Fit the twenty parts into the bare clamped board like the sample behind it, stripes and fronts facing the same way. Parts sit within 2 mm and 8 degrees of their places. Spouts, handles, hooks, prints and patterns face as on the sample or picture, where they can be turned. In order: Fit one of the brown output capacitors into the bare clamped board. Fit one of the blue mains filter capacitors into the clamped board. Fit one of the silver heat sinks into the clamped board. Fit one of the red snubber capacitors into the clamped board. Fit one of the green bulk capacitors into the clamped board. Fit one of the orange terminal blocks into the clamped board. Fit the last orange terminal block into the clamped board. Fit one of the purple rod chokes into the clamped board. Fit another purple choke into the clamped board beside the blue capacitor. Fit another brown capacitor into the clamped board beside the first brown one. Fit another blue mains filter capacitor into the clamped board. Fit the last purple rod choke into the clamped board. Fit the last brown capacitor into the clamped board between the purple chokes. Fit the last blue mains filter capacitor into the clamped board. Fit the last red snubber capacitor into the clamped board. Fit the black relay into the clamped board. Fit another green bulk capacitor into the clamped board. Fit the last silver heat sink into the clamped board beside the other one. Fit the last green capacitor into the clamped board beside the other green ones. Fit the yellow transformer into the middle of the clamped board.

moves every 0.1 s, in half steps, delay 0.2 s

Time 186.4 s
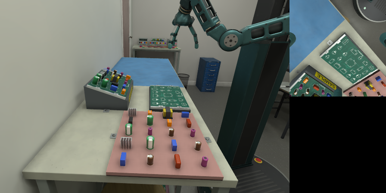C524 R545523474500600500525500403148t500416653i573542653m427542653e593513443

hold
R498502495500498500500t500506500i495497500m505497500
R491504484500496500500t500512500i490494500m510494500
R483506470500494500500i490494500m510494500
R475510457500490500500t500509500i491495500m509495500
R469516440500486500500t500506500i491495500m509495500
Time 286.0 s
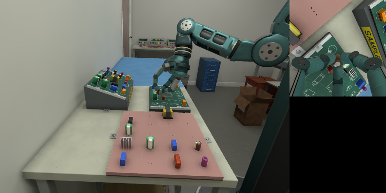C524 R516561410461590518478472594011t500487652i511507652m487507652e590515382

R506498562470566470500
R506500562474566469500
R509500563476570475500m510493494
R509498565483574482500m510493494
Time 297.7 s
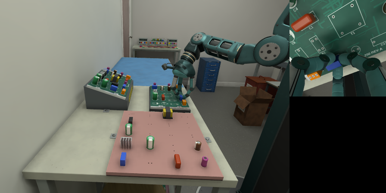C524 R541573423499600495587503549011t500485652i510506651m487507653e600517384

Rt500505498i496499498m506498497
R500500500t500499500i500500499m501500500
Ri501501500m499500500
Rt500498500i502501500m499501500
Ri502501500m498501499
Rt500498500i502501500
Rm498501500
Ri502501500
Ri503502501
hold
R500498500
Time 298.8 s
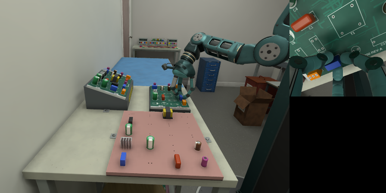C524 R541573423499600495587503549016t500482652i513507651m485509652e600517384

Rt500499500
R500492500i501501500
R500480500
R499464494
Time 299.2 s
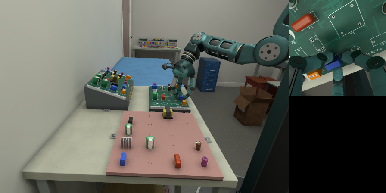C524 R541573423499600495587503549019t500482652i515509652m485509652e600517384

R500448482500498500500
R498446456500494500500
R497456420502492500500
R495470394502490500500
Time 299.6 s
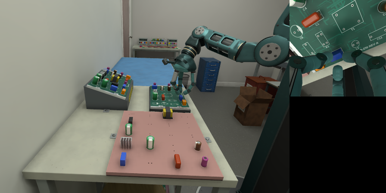C524 R541566421499600496587503549020t500481652i516509652m485509652e600517383

R494486380502488500500
R493498378500488500500
R494502380500488500500
R494500382500488500500
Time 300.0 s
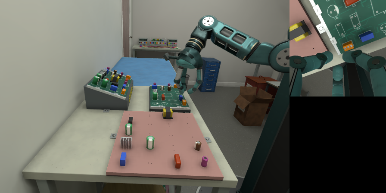C524 R540559400499600498583502556020t500481652i516509652m485509652e606519373

R495500388500488500500
R495500392500490500500
R494500396500490500500
R494500396500490500500
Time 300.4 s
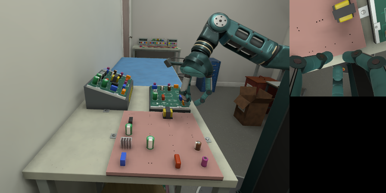C524 R539559374500600499577501563020t500481652i516509652m485509652e613520367

R494500396500490500500
R496504396500490500500
R496512398498490500500
R495524408498490500500
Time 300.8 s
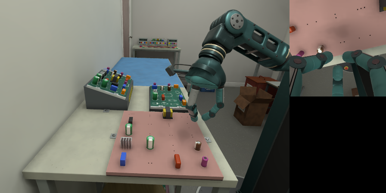C524 R537559348500600500572500570020t500481652i516509652m485509652e612520367

R496536424500492500500
R497544450500494500500
R499548478
R499542496
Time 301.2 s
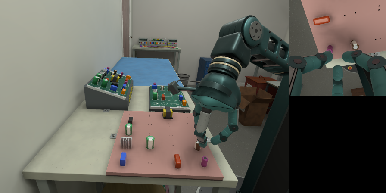C524 R537564330500600501567499574020t500481652i516509652m485509652e609519365

R500532500
R500518502
R500508500
R500502500
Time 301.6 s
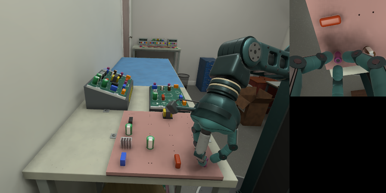C524 R536573327501600500567499575020t500481652i516509652m485509652e609519365

hold
hold
Rt500504500i496498500m504498500
hold
Rt500504500i496498500m504498500
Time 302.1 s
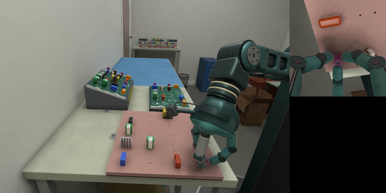C524 R536574327500600500567500575019t500482652i515509652m485509652e609519365

Rt500504500i496498500m504498500
Rt500504500i496497500m502499500
Rt500502499i497498498m503498498
Rt500504497i493496495m507496495
Rt500508495i489494493m511494493
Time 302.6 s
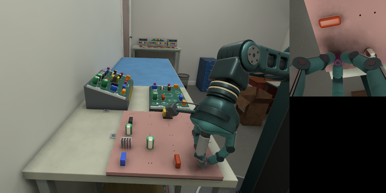C524 R536574327500600500567500575011t500486653i512507653m488507653e609519365

R500492500
R500480500
R500466512
R500454530
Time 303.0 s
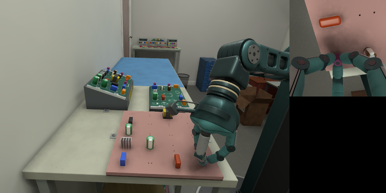C524 R536572327500600500567500575009t500487652i511507652m489506652e609519365

R504456558
R506466586
R504478600
R505490606
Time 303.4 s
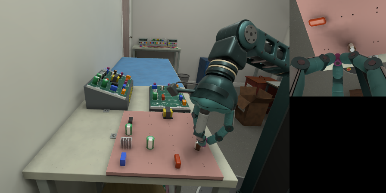C524 R537564337500600500567500575009t500487652i511507652m489506652e611520366

R505498606
R504502604
R505502606
R505500608
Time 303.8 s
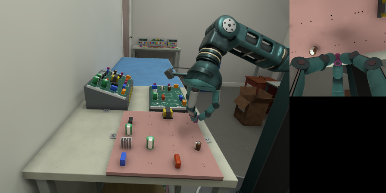C524 R538561363500600500567500575009t500487652i511507652m489506652e613520367

R504500615
R504500619
R505500622
R505500624
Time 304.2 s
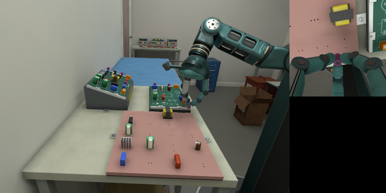C524 R539562385500600499566500575009t500487652i511507652m489506652e610520369

R504500621
R505502612
R506506600
R504512588
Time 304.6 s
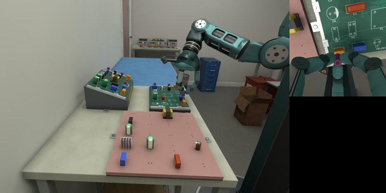C524 R540562411500600499566500575009t500487652i511507652m489506652e601518379

R503518568
R503526548
R500528528
R499524510
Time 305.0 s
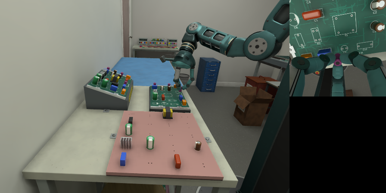C524 R541565429500600500567500575009t500487652i511507652m489506652e595514391

R500516502502500500500
R502508500
R500502500
hold
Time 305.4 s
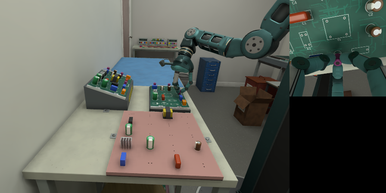C524 R541570432501600500566499575009t500487652i511507652m489506652e594513393

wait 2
R502500500
R502504500
R502508500
R500510500
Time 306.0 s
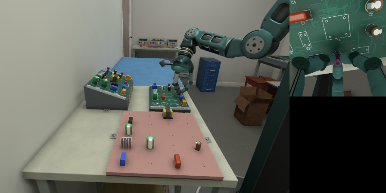C524 R542570432500600501566499575009t500487652i511507652m489506652e594513393

R500510500
R500508498
hold
hold
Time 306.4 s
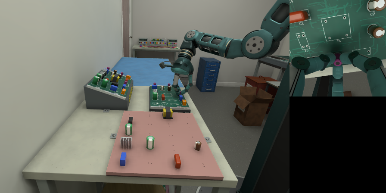C524 R542572432500600500566499575009t500487651i511506652m489506651e594513393

R500502500t500505498i492495496m507496497
Rt500502499i497498499m502499499
R500500500t500499500i501500500m499500500
Rt500499500i501501500m499501500
Rt500498500i502501500m499501500
R500498498t500498500i502501500m498501500
R500486498t500497500i502501500m498501500
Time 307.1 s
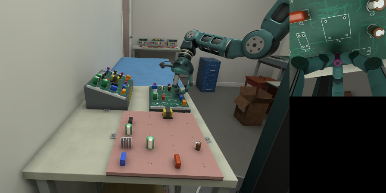C524 R542572432500600501566499575013t500485652i513507652m488507652e594513393

R499472496t500498500i502501500m497502500
R500458482500496500500t500498500i502501500
R499452462500494500500i502501500m498501500
R496456430500490500500m498501500
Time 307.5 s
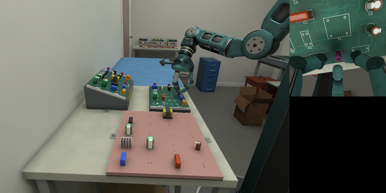C524 R541566430500600501565499576018t500482652i515509652m485509652e594513392

R495466404498484500500
R494480386498480500500t500499500
R494494380500480500500
R493500378500480500500
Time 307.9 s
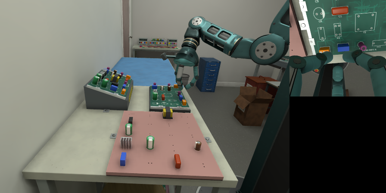C524 R541559414500600501558500581021t500481652i516509652m483510652e597516385

R493500378498480500500
R493502378498480500500
R493502378498480500500
R494500380498480500500
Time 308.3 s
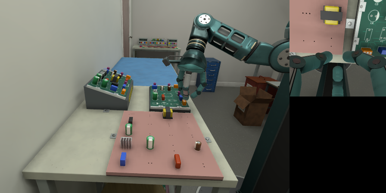C524 R539558387500600501545499589022t500481652i516509652m483510652e603519374

R494502382498480500500
R493510388498480500500
R494520398498482500500
R493534416498486500500
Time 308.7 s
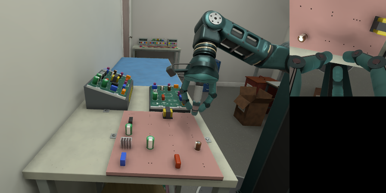C524 R538559360500600501531499595022t500481652i516509652m483510652e606519368

R494546438498490500500
R497548462498494500500
R497544480
R499536492
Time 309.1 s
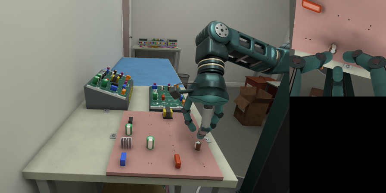C524 R537568343501600501521499598022t500481652i516509652m483510652e606519366

R500526498
R500512500
hold
hold
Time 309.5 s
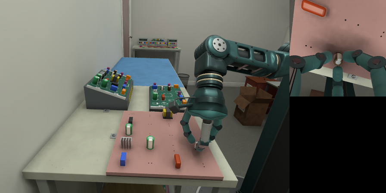C524 R537574342500600501521499598022t500481652i516509652m483510652e606519366

Rt500504500i496498500m503498500
hold
hold
Rt500504500i496498500m504498500
Ri496498500
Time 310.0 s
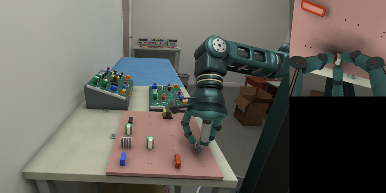C524 R537574342500600501521499598016t500484652i514508652m485508652e606519366

Rt500499500i499500500m501499500
Rt500502499i496498498m503498498
R500502500t500506497i492495495m508496496
Rt500509496i489493493m510494494
hold
R500492500
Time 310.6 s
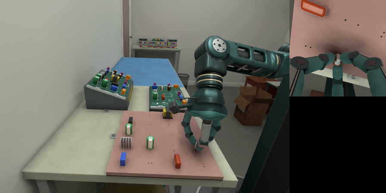C524 R537574342500600501521499598012t500486652i512507652m487507652e606519366

R500480502
R499466510499492504500
R497456525497480510500
R498458541499468520500
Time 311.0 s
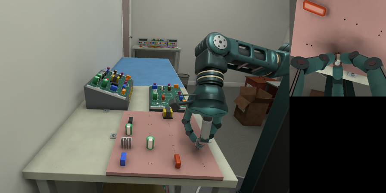C524 R537570343499600500518500598011t500486652i511507652m488507652e606519366

R498466557500458532500
R497478565505452540500
R497490567511450539500
R497498567521450535500
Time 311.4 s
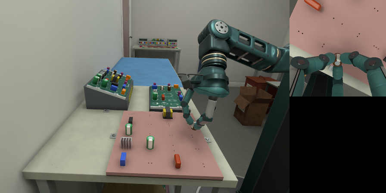C524 R536562354476597497488500599011t500486652i511507652m488507652e611520367

R495500567529452534500
R493502570535452532500
R492502572543454530500
R494502574548454524500
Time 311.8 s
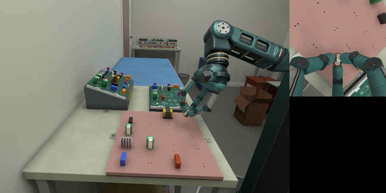C524 R534562370452588502456474586011t500486652i511507652m488507652e616520367

R493500578555454517500
R491500580560454508500
R489500580560456498500
R487500583559456488500
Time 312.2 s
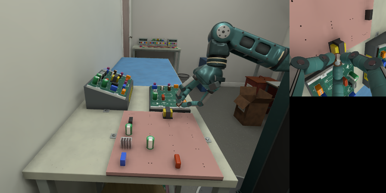C524 R533562385439578513439443555011t500486652i511507652m488507652e618520366

R487498585556456478500i491494495m509494495
R485498585550454469500
R485498585543452462500
R485498583534452455500
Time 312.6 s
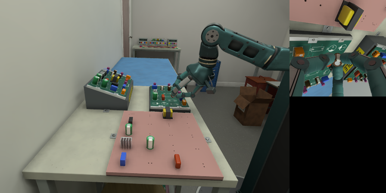C524 R530562406443578524419441499011t500486652i511507652m488507652e609520369

R485496581524450452500
R485496581516448451500
R485498583509446450500
R485498583501444451500
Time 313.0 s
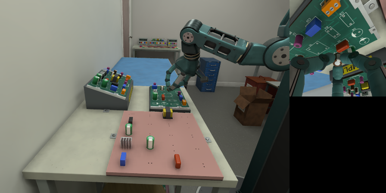C524 R528562422460589523413470461011t500486652i511507652m488507652e598518374

R487498581496440456500
R489498580491440463500
R489500578488442469500
R490504574489444477500
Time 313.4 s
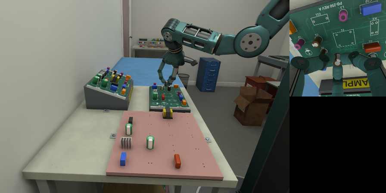C524 R526562440486599510433498426011t500486652i511507652m488507652e581511386

R491512568492446487500
R491520554497456494500
R493526539500468500500
R495528523500480502500
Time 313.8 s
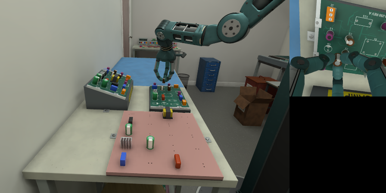C524 R525564457500600499471499404011t500486652i511507652m488507652e571500400

R499526508
R498516500
R500506498
Ri491494495m509494495
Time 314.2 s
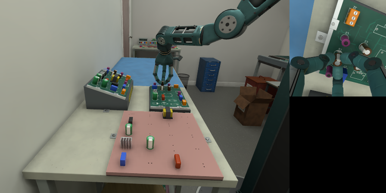C524 R524570460500600499479499402011t500486652i511507652m488507652e571499403

Ri491494495m509493495
R500500500i491494495m509493495
R500500498502498500500i491494495m509493495
R500500498502496500500i491494495m508493495
R499502496502496500500i492494495m508493495
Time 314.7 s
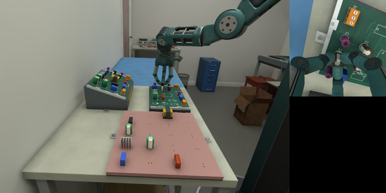C524 R524570460500600499479499402011t500486652i511507652m488507652e571499402

R500506498i492494495m508493495
R500510500i492494495m508493495
R500512500i491494495m508493495
Ri492494495m508493495
